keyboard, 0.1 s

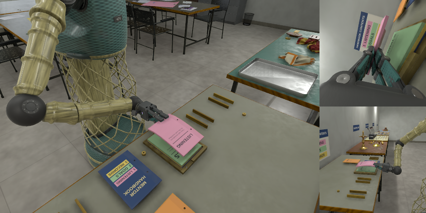R 15 565 639, 66 -17 -73, 13 98 -12, 6. Base. Camera 653, 0 61 79, 100 0 0

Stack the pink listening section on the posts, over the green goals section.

> f5 s1 x6
